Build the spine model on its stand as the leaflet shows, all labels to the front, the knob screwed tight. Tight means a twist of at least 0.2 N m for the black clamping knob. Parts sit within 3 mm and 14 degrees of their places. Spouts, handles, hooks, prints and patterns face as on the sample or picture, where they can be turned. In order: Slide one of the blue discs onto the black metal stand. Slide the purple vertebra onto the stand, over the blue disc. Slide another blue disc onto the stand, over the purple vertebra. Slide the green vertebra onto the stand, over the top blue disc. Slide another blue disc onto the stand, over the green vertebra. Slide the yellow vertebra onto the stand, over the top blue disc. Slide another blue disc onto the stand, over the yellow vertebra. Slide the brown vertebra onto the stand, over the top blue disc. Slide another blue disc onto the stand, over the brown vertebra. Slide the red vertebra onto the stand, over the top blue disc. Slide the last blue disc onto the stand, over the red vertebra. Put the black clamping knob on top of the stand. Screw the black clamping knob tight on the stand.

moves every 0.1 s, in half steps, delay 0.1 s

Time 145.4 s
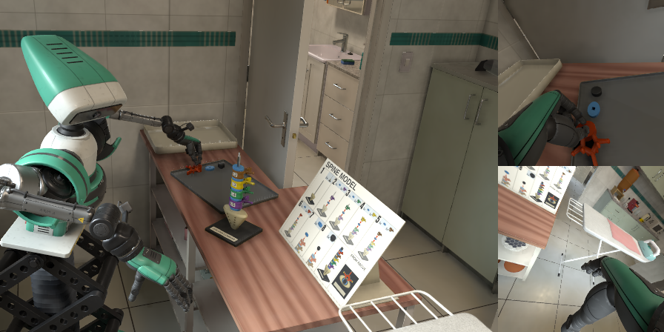C524 R462685472501600500600499501096t515488623i521606624m504606625r487607622l472604602e355621472 L459730755532593481448500414000t516462624i516444625m506457574r490460566l478461560e356665709

L500500500
hold
hold
L502500493t499500500
L504500486
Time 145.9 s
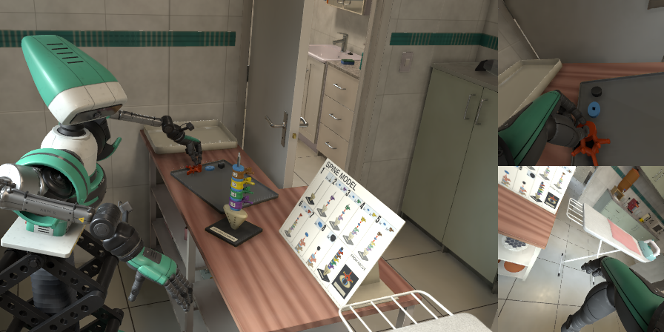C524 R463685472501600500600499501096t515488623i521606624m504606625r487607622l472604602e355621472 L460730755532593481448500414000t515462624i516444625m506457574r490460566l478461560e356665709

L508500481
L508502481
L508502481t500501500
L506500482
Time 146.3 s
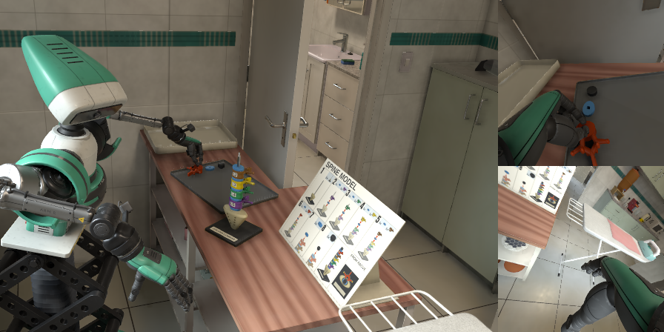C524 R463685472501600500600499501096t515488623i521606624m504606625r487607622l472604602e355621472 L461730751532593481448500414000t515461624i516444625m506457574r490460566l478461560e356665709

Lt500502501
L502500496
hold
hold
L500486500
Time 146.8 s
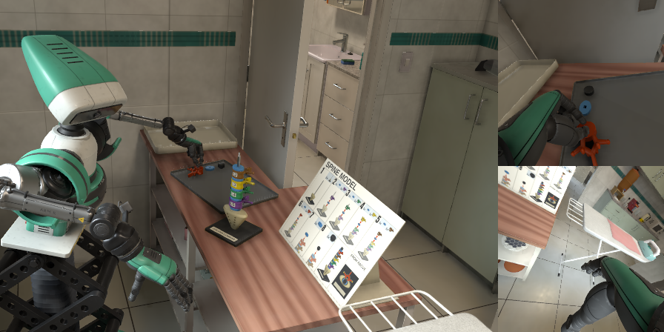C524 R462685472501600500600499501096t515488623i521606624m504606625r487607622l472604602e355621472 L462730749532593481448500414000t515462625i516444625m506457574r490460566l478461560e356665709

L500470500500496500500
L499464498500482500500
L499468496500464500500t500500499
L500472497502448499500e504510502
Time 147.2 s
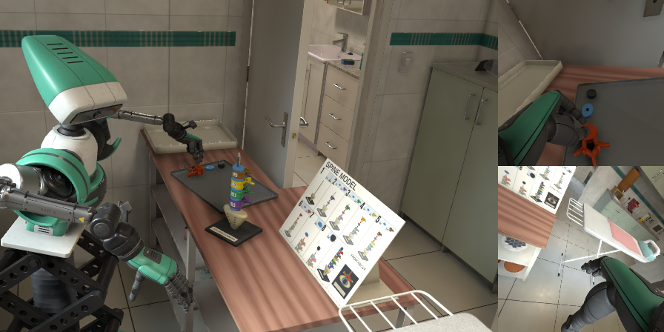C524 R463685472501600500600499501096t515488623i521606624m504606625r487607622l472604602e355621472 L461725749533593483456500410000t515463625i516444625m506457574r490460566l478461560e355664709

L500474497502440499500t500502500i499497500e515508506
L502476496500436500500t500508500i499492500e529504508
L502478493500436500500t500513500i499487500e541498513
L501494492501436502500t500517500i499484500
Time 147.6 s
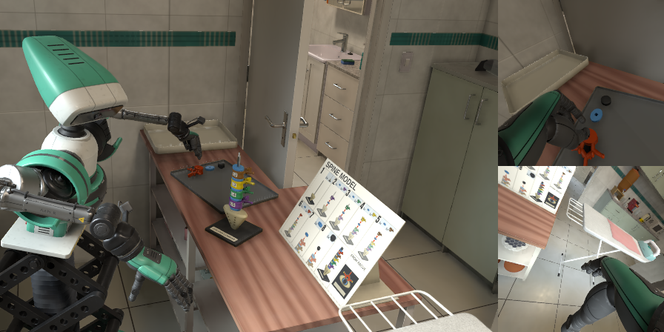C524 R463685472501600500600499501096t515488623i521606624m504606625r487607622l472604602e355622473 L462720749538593499496500400005t515467624i516439625m506457575r490460566l478461560e357665709

L501508492501438502500t500518500i500482500
L504518492501438502500i500488500
L505520491500436500500
L504522492498436501500t500502500
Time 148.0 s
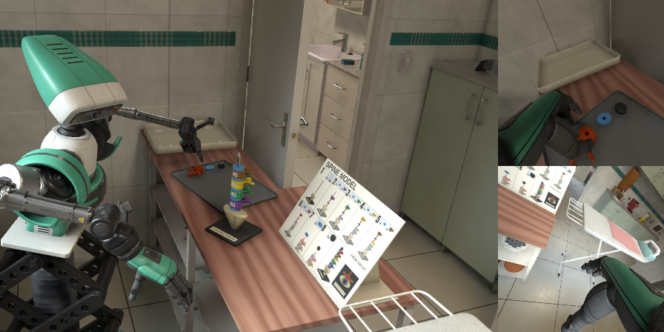C524 R462685472501600500600499501096t515488623i521606624m504606625r487607622l472604602e355621472 L462721748535592515540500408034t515486624i515420625m506457575r490460566l478461560e369663713

L504520492500438500500
L502518493501444502500
L503514495501452502500
L502510496500466500500
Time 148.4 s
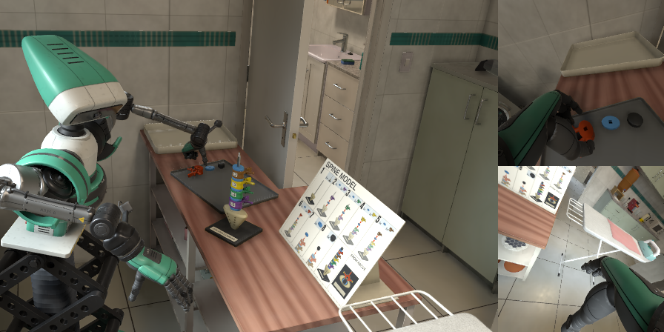C524 R463685472501600500600499501096t515488623i521606624m504606625r487607622l472604602e355621472 L462726747525593528574500432035t515488624i515419625m506457575r490460566l478461560e386659714

L500506497500478500500
hold
hold
L500500500
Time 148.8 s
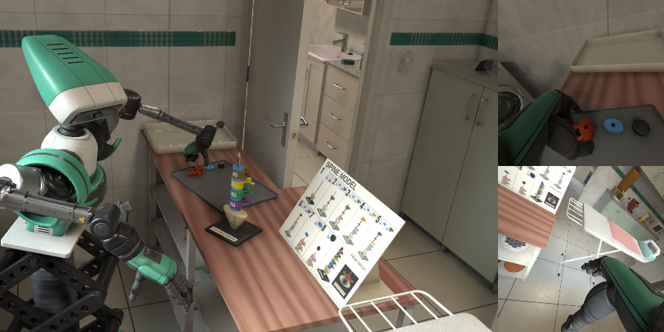C524 R463685472501600500600499501096t515488623i521606624m504606625r487607622l472604602e355621472 L462727747521593531582500443035t515488624i515419625m506457575r490460566l478461560e393658713

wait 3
L497510502
L495520504499502498500
L494530505499504498500
L495530504t500497500i500503500
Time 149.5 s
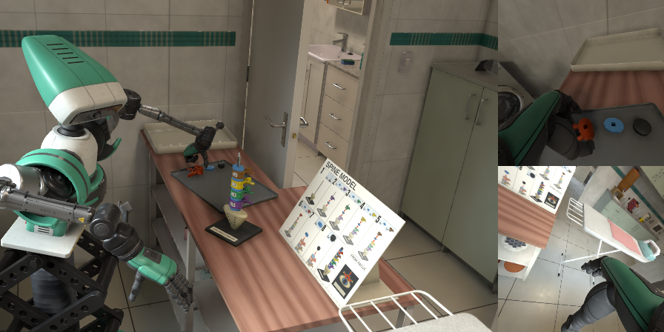C524 R463685472501600500600499501096t515488623i521606624m504606625r487607622l472604602e355621472 L462729747522593531582500442035t515488624i515419625m506457575r490460566l478461560e393658713

L497526502500502500500t500491500i500508500
L500520500t500498500i500502500
L500512500t500493499i500506499m500500498r500500499l501500499
Lt500497500i500504500m499500500r499500500l501500500
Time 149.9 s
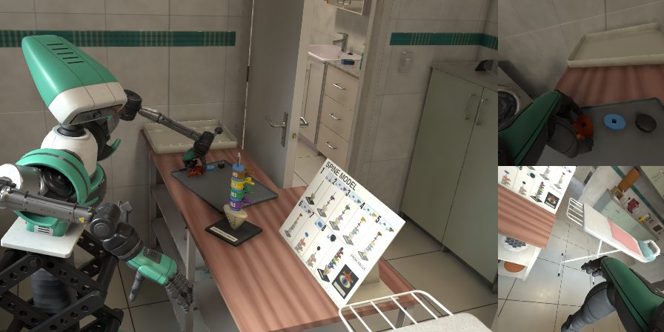C524 R463685472501600500600499501096t515488623i521606624m504606625r487607622l472604602e355621472 L461735747522593530581500441027t515482624i515424625m506457575r490460566l478461560e394659713

Lt500496500r500500501
Lt500496500i500504500m500499500r500500499
Lt501489498i501511498m501500497r500500497l500500497
Lt501484496i502517496
Lm500500497r500500497l501500497
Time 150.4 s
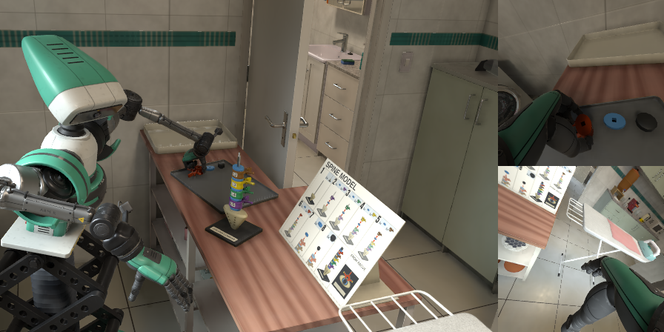C524 R463685472501600500600499501096t515488623i521606624m504606625r487607622l472604602e355621472 L461735747522593530581500441025t515480624i515426625m506456573r490460565l479461559e394659713

Lt501483496i502518496m500500497r500500497l501499498
Lm500500497l501499498
Lm500500497r500500497l500500498
Lm500500497l500500498
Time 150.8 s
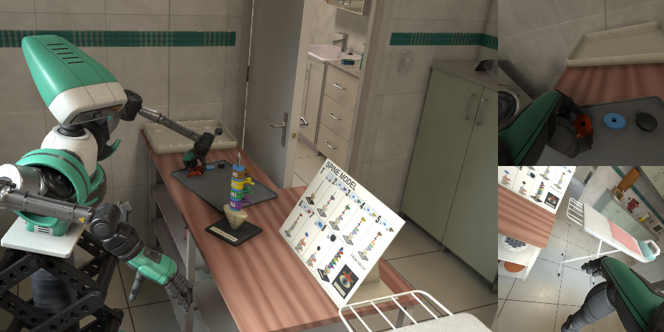C524 R463685472501600500600499501096t515488623i521606624m504606625r487607622l472604602e355621472 L461735747522593530581500441023t515480624i515427625m507456568r490460561l479460555e394659713

L500498500m500500497r500499497l500500498
L500486500
L500472500m500499497r500499498l500499498
L499448498
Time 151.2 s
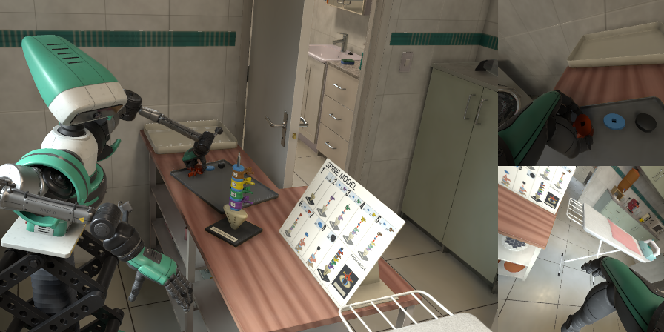C524 R463685472501600500600499501096t515488623i521606624m504606625r487607622l472604602e355621472 L461734747522593530581500441023t515480624i515427625m507456565r490459558l479460553e393659713

L500428500
L500422500r500499499l500499499
L500430500
L500450500
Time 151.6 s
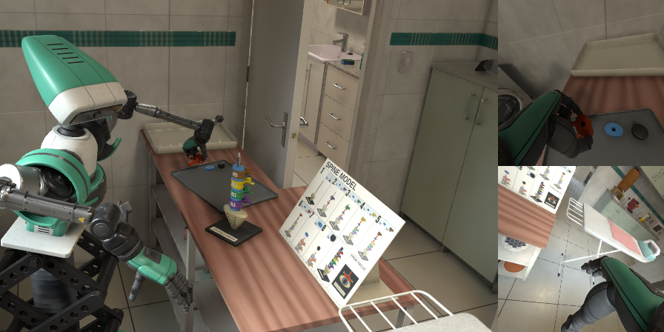C524 R462685472501600500600499501096t515488623i521606624m504606625r487607622l472604602e355621472 L461720747523593530581499441024t515480624i515427625m507455563r490458556l478458551e389658714

L500468500r499499499
L500484500
hold
hold
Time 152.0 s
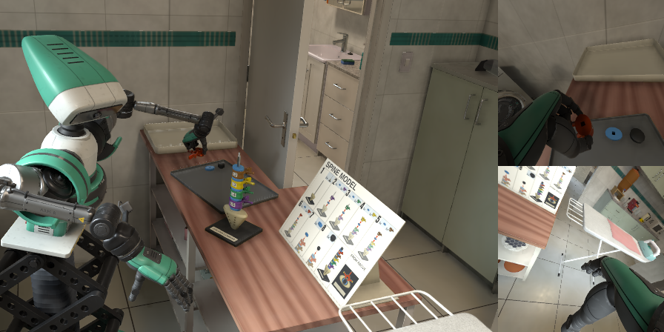C524 R463685472501600500600499501096t515488623i521606624m504606625r487607622l472604602e355621472 L461714747522593530581500441024t515480624i515427625m507455563r490457556l478458551e388658714

hold
L502498499500502500500
L512494493500508500500
L531488481500518500500
L551478465500532500500
L567470450500546500500
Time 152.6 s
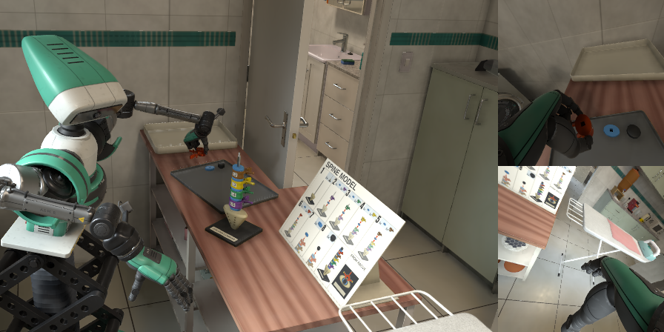C524 R462685472501600500600499501096t515488623i521606624m504606625r487607622l472604602e355621472 L464713746524593529577500436024t515480624i515427625m507455563r490457556l478458551e389658714

L577460437500558500500
L583454422500568500500
L585446410499576498500
L583442402499582498500
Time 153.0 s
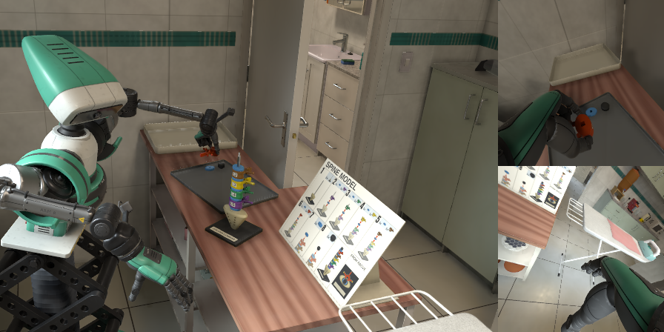C524 R463685472501600500600499501096t515488623i521606624m504606625r487607622l472604602e355621472 L479705733533593518547500412024t515480624i515427625m507455563r490457556l478458551e392656714

L576438397499586498500
L568436393500588500500
L559434395500590500500
L552434395499590498500
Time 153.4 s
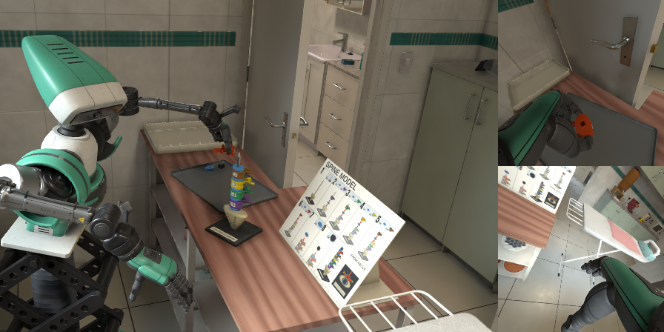C524 R463685472501600500600499501096t515488623i521606624m504606625r487607622l472604602e355621472 L495693711537593496490500401024t515480624i515427625m507455563r490457556l478458551e393655713

L545434398497588500500
L536436403497586500500
Re500498500 L531438410499582498500e523498494
L526438413499580498500e532500492
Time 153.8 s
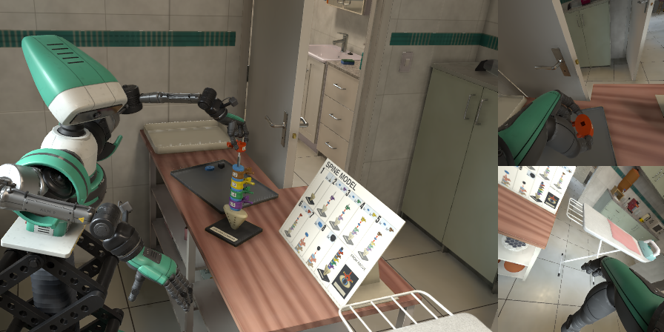C524 R462685472501600500600499501096t515488623i521606624m504606625r487607622l472604602e355621472 L504680689527593476433500425024t515480624i515427625m507455563r490457556l478458551e396653713

L520442415497578500500e544496488
L517438418497574500500e547494486
L514438420497572500500e556494481
L511440420497572500500e564492475
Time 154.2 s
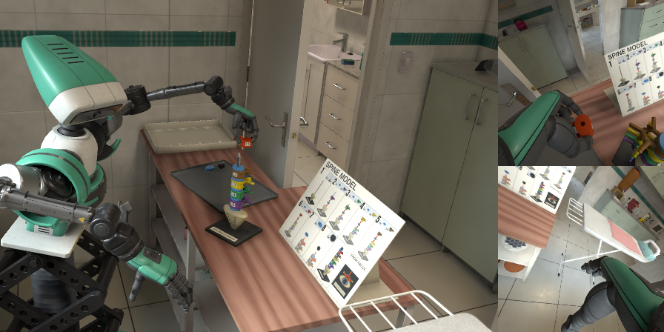C524 R463685472501600500600499501096t515488623i521606624m504606625r487607622l472604602e355621472 L508668671511593465404500471024t515480624i515427625m507455563r490457556l478458551e404652711

L508438420500574500500e571490467
L505438422500572500500e581488457
L503442429500566500500
L500448439500556500500
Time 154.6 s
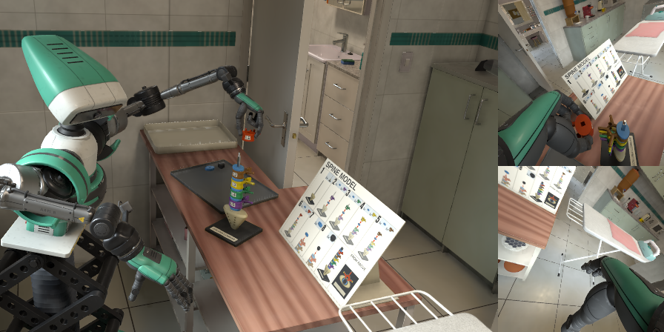C524 R463685472501600500600499501096t515488623i521606624m504606625r487607622l472604602e355621472 L509654653489593464404500528024t515480624i515427625m507455563r490457556l478458551e423649701

L498456448500548500500
L497462457499540498500
L497468467499532498500
L499476476500524500500
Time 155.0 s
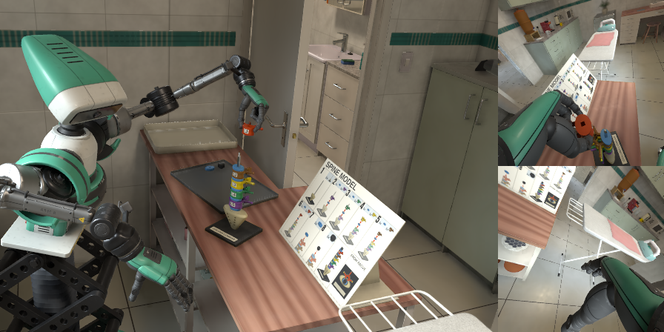C524 R463685472501600500600499501096t515488623i521606624m504606625r487607622l472604602e355621472 L508646644480593469416500555024t515480624i515427625m507455563r490457556l478458551e431646694

L498482481500516500500
L499490488500508500500
L499496496500504500500
hold
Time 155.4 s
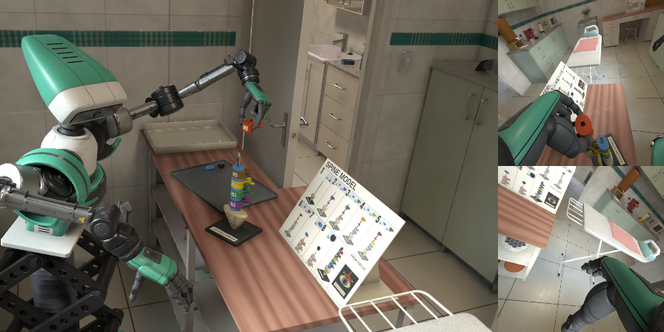C524 R463685472501600500600499501096t515488623i521606624m504606625r487607622l472604602e355621472 L507642639476593472424500565024t515480624i515427625m507455563r490457556l478458551e435644689

hold
L498514501
L497534500498500501500
L498560501
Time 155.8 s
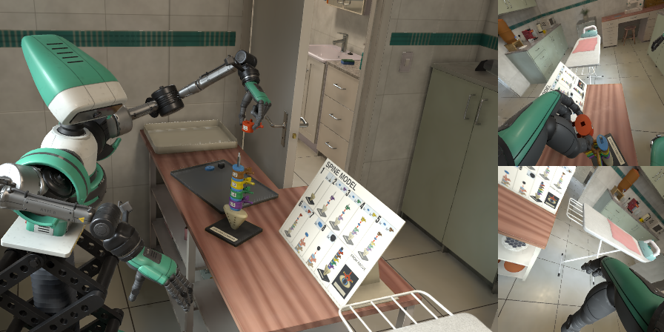C524 R463685472501600500600499501096t515488623i521606624m504606625r487607622l472604602e355621472 L507643639476593472425500566024t515480624i515427625m507455563r490457556l478458551e435645690

L498572501
L498562501t500483497r500499500
L499540498
L500518500
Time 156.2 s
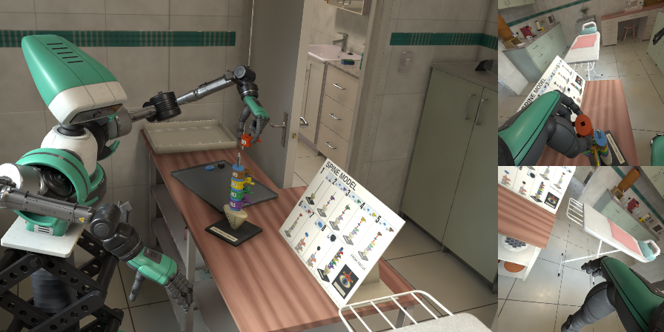C524 R463685472501600500600499501096t515488623i521606624m504606625r487607622l472604602e355621472 L507657640475592471425500566024t515480624i515427625m507455563r490457556l478458551e432652694

L500506500
hold
hold
L499500498
L493500495
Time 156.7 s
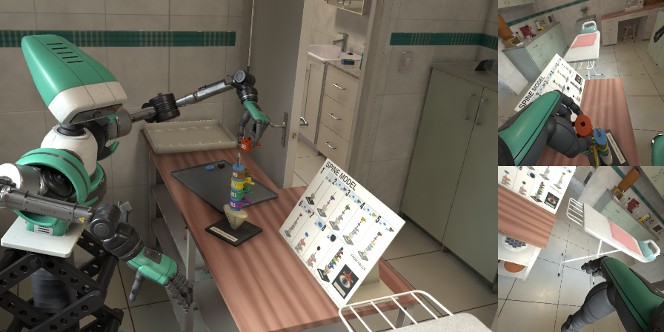C524 R463685472501600500600499501096t515488623i521606624m504606625r487607622l472604602e355621472 L507658640475593471425500566024t514480624i515427625m507455563r490457556l478458551e432653694

L491500492501498502500e492494506
L489498493
L489498493500498500500
L489500493
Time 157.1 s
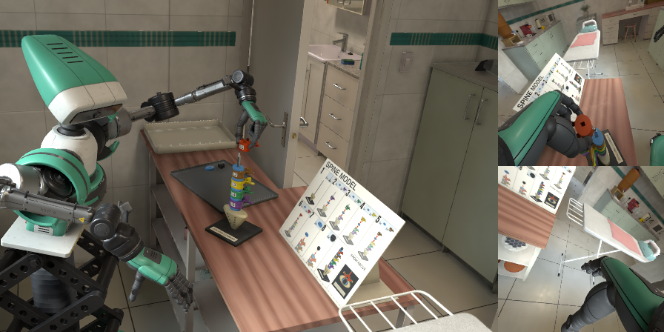C524 R463685472501600500600499501096t515488623i521606624m504606625r487607622l472604602e355621472 L505658638475593472424499565024t514480624i515427625m507455563r490457556l478458551e431652695

L491500492
L491500492
L491500492
L491500495500498500500
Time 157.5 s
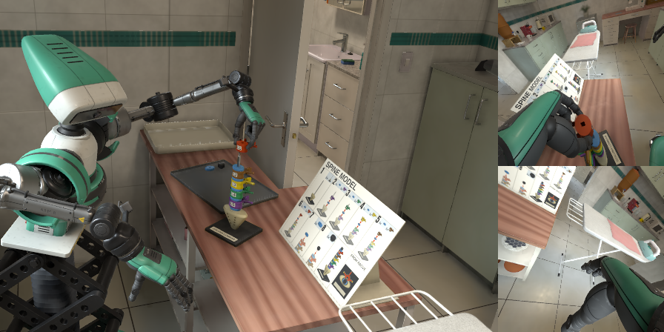C524 R463685472501600500600499501096t515488623i521606624m504606625r487607622l472604602e355621472 L504659636475593471424500565024t514480624i515427625m507455563r490457556l478458551e430652696

L491500495
L493504495
L496508495
L499510498
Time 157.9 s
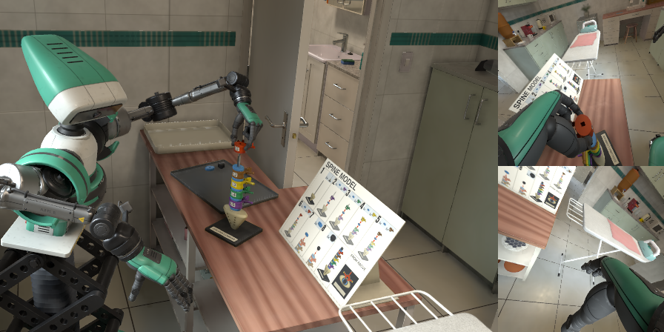C524 R463685472501600500600499501096t515488623i521606624m504606625r487607622l472604602e355621472 L502659635476593471423500564024t514480624i515427625m507455563r490457556l478458551e429653697

L498512501
L498512501t502482496
L498510501
L500510500
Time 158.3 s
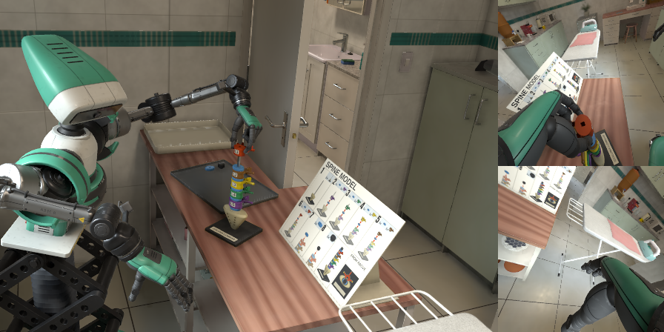C524 R463685472501600500600499501096t515488623i521606624m504606625r487607622l472604602e355621472 L502662635475593471423500564024t514480624i515427625m507455563r490457556l478458551e428654698

L500512500
L500512500
L500510500
L500510500
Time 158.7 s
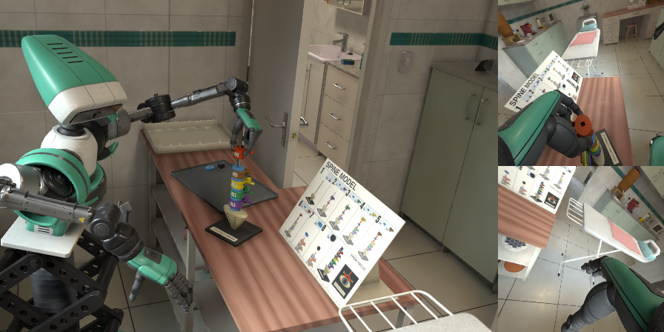C524 R463685472501600500600499501096t515488623i521606624m504606625r487607622l472604602e355621472 L502664635476593471423500564024t515480624i515427625m507455563r490457556l478458551e427655698

L500508500
hold
hold
L499500498
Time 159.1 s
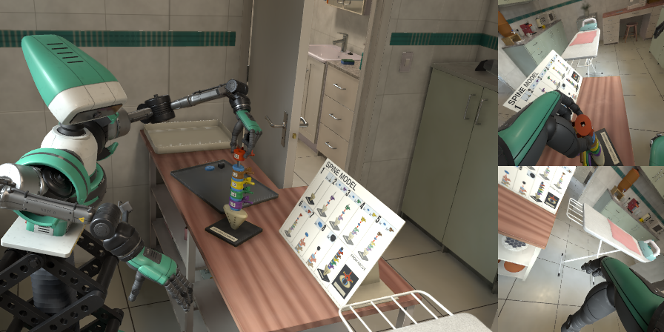C524 R463685472501600500600499501096t515488623i521606624m504606625r487607622l472604602e355621472 L502666635475593471423500564024t515480624i515427625m507455563r490457556l478458551e427656698

hold
L500508500
L500524500
L498536501
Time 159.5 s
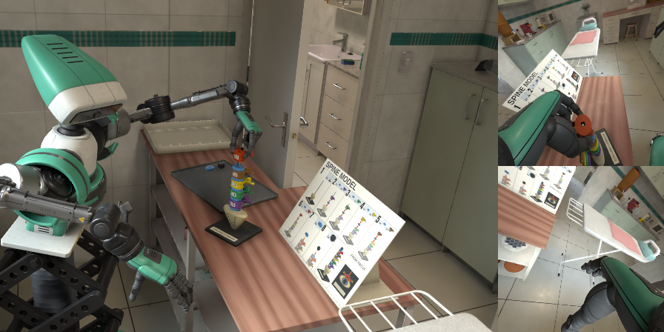C524 R463685472501600500600499501096t515488623i521606624m504606625r487607622l472604602e355621472 L502667635476593471423500564024t515480624i515427625m507455563r490457556l478458551e427656698

L498536501
L500524500t501491499i501509499
L499512498t500501500i500501500
Li500499500
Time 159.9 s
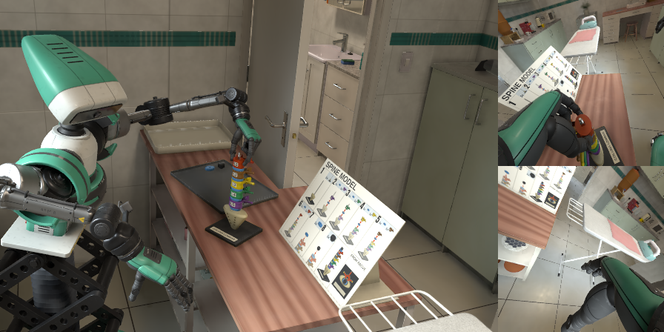C524 R463685472501600500600499501096t515488623i521606624m504606625r487607622l472604602e355621472 L502673635476593471423500564025t515480624i515427625m507455563r490457556l478458551e426658700

Lt500501500i500499500
Lt500502500i500498500
Lt500503500i500497500
L500498500t500506500i500493500m500501504r500502504l500501503
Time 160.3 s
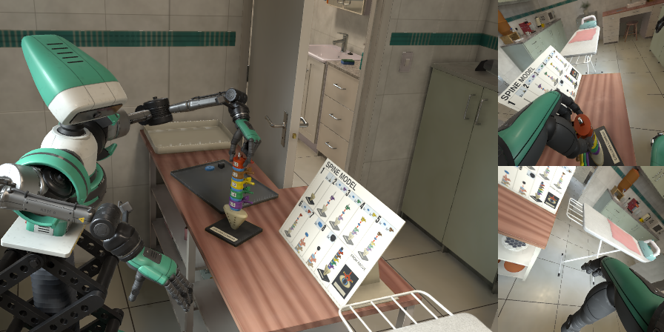C524 R463685472501600500600499501096t515488623i521606624m504606625r487607622l472604602e355621472 L502673635476593471423500564028t515483624i515425625m507455563r490457556l478458551e425659700

Li500495500m500502507r500501503
Li500497500m500501507r500502507l501502506
Li500499500m500500506r500500504l501501503
Lm500499504r500500504l500500503
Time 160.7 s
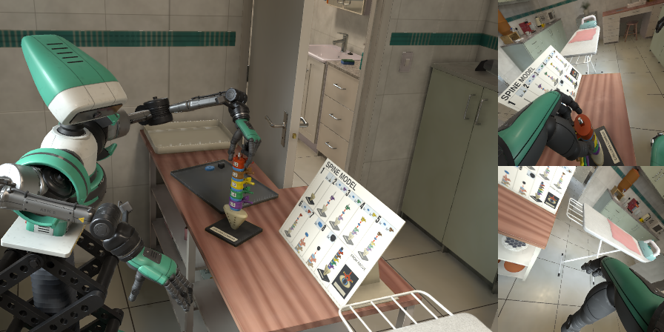C524 R463685472501600500600499501096t515488623i521606624m504606625r487607622l472604602e355621472 L502673635475593471423500564035t515488624i515419625m507457570r490459562l478460556e425659700

Lr500500502l500500502
Lm500500502r500500502
hold
Lr500501501l501500501
L501490502r500501501
L504472505
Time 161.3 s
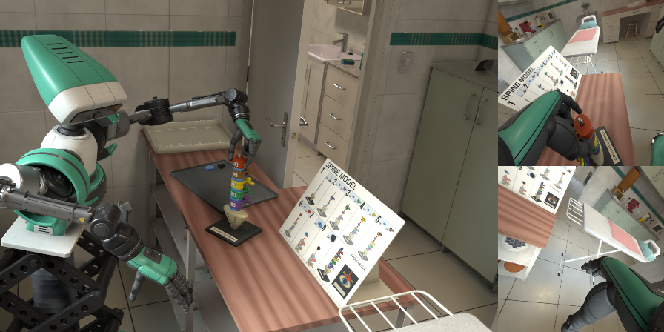C524 R463685472501600500600499501096t515488623i521606624m504606625r487607622l472604602e355621472 L502673635476593471423500564036t515488624i515419625m507457574r490459565l478460558e425659700

L509450521500496500500r500500501l500501501
L512434544500488500500e498470501
L510452574500472500500
L503494594500454500500
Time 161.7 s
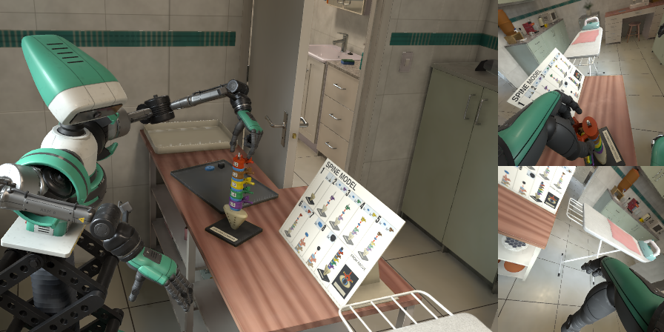C524 R463685472500600500600500501096t515488623i521606624m504606625r487607622l472604602e355621472 L504663641477593470420500560036t515488624i515419625m507457574r490460566l478461560e425654700

L499530605500442500500t500495500i500505500
L497546606500436500500
L495550603502436499500t500495500
L495552601503436500500t500498500i500502500
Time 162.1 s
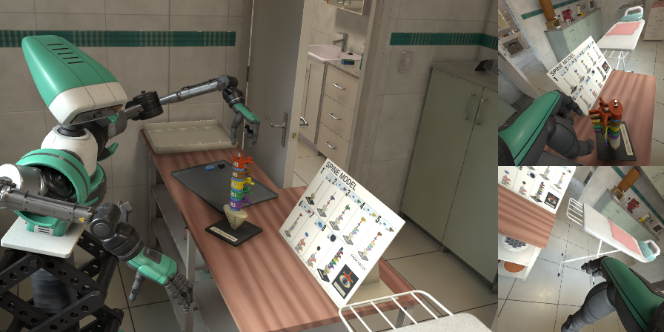C524 R462685472501600500600499501096t515488623i521606624m504606625r487607622l472604602e355621472 L505667660489592463404500528031t515485624i515422625m507457574r490460566l478461560e413656707

L492552600501438502500t501493499i501508499m500500498r500500498l501499498
L491552601500438500500t500499500i500502500m499500500r500501500l501500500
L487554600502436499500i500498500r500500501
L483554598503436500500m500500501r500500501l500500501
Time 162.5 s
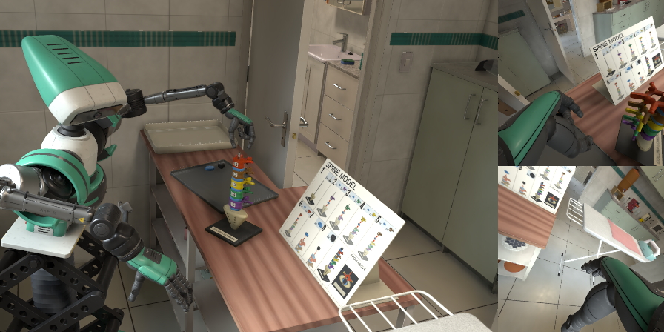C524 R463685472501600500600499501096t515488623i521606624m504606625r487607622l472604602e355621472 L504678680506592462401499484023t515480624i515428625m506457573r490460565l479461559e397656713

L476552595501438502500
L473552595500438500500
L469554593502436499500
L464554590503436500500
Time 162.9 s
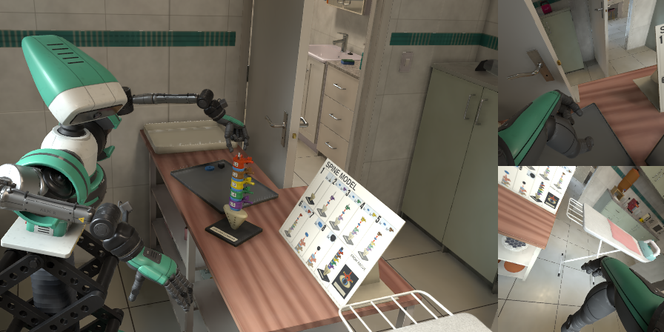C524 R463685472501600500600499501096t515488623i521606624m504606625r487607622l472604602e355621472 L500689701521593469418499443027t515482624i515424625m506457574r490460566l479461560e386655714

L458554589501436502500
L456554586500436500500
L452554584500436500500
L448552582501436502500
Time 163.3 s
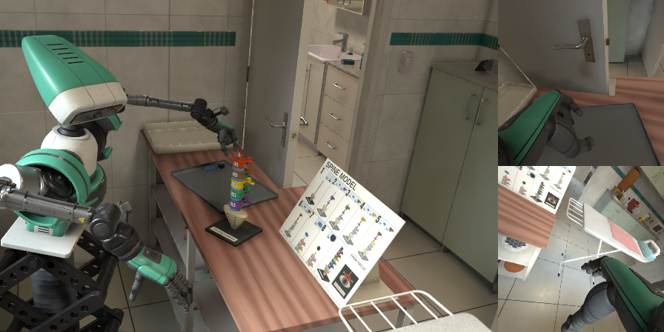C524 R463685472501600500600499501096t515488623i521606624m504606625r487607622l472604602e355621472 L493700719533593482452500413027t515482624i515424625m506457574r490460566l479461560e379654714

L445552582501436502500
L446554581501436502500
L448556579500436500500
L449556578502436499500
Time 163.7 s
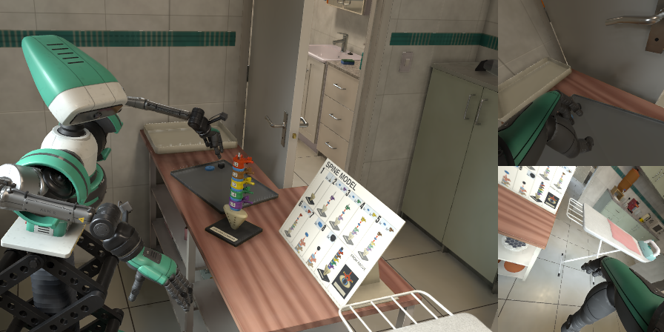C524 R462685472501600500600499501096t515488623i521606624m504606625r487607622l472604602e355621472 L482711737537593498495500400027t515482624i515424625m506457574r490460566l479461560e378654714

L457558572503442500500
L467558559501450502500
L479554545501466502500
L488542530500484500500
